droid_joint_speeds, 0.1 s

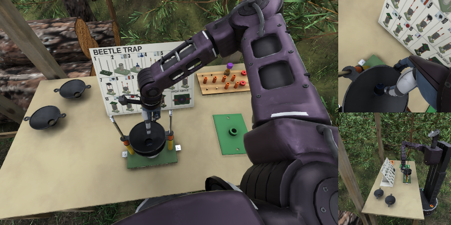R joints 101 32 -126 115 85 -54 97, 381 -55 136, -57 22 -80, 78 -16 -60, 40, tips 13 12 105, 20 66 106, 5 64 105, -8 34 55, -18 33 50. Torso joints 666. Base. Camera 114 -28 634, 51 -20 -84, -37 -93 0

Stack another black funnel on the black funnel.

[0.10, 0.02, 0.08, -0.09, 0.21, -0.09, -0.19, 0.42, 0.000, 0.000, 0.000, 0.000, 0.000, 0.000, 0.002, 0.011, 0.000, 0.000, 0.000, 0.000, 0.000, 0.000, 0.000, 0.000, 0.000, 0.000, 0.00]
